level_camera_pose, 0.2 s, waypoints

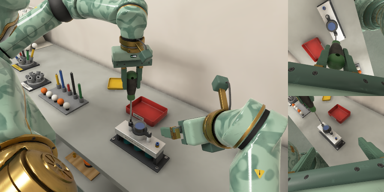R 122 344 371, -24 66 71, 95 0 31, 110. L -23 340 552, 0 100 1, -97 0 -24, 32. Base. Camera 614, 3 57 82, 100 -5 0
R531586343476566571595500531110 L494585388500600501403500476032 B500500500

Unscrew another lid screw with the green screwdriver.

R531586343476565572595500531110 L494586388500600500426500433000 B500499500
